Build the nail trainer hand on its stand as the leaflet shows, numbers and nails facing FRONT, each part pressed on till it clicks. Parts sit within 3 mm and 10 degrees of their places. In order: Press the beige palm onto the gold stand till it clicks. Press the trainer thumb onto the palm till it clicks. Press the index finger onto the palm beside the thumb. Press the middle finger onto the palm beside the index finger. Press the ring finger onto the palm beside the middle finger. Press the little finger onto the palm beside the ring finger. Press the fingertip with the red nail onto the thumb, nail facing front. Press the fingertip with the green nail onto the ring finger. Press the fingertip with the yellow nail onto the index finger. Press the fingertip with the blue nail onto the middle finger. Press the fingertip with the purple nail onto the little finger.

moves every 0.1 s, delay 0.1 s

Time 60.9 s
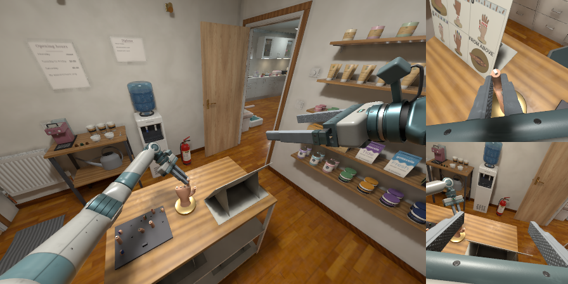C531 R553544344455541579583488554128e646572291 L465657397566574487480501402016e407613321

L502509500
L501511500
L501513500
hold
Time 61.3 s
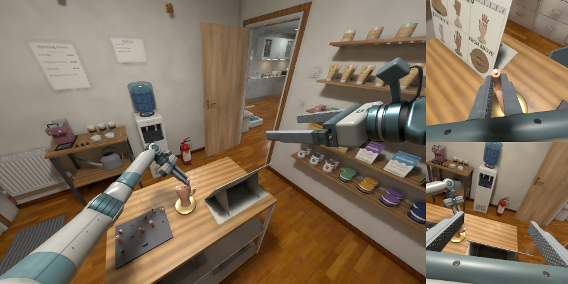C531 R553544345455541579583488554128e647572292 L465657399567573487479502402016e408612323

hold
hold
L500508498
L500504498
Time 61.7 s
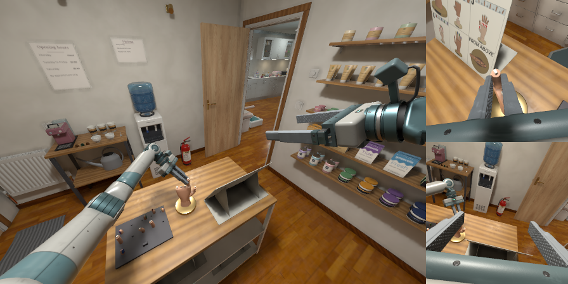C531 R553544345455541579583488554128e646572293 L465657399568573487479502402016e409612324

L499503497
hold
hold
L498504499
